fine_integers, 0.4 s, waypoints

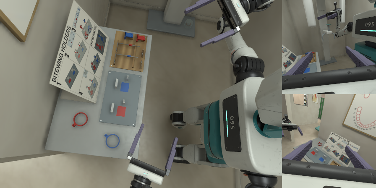R 319 -322 435, 86 43 -29, 48 -87 12, 128. L 404 59 269, -31 -95 -9, -95 30 5, 128. Base. Camera 548 112 960, -9 -29 -95, -99 -8 11
31891,-32194,43463,-22700,-6968,-17378,12800,40390,5927,26873,10613,-13775,9045,12800,0,0,0

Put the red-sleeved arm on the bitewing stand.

32032,-32371,43364,-22702,-6959,-17347,12800,40572,5732,26831,10612,-13770,9011,12800,7531,-648,-1835
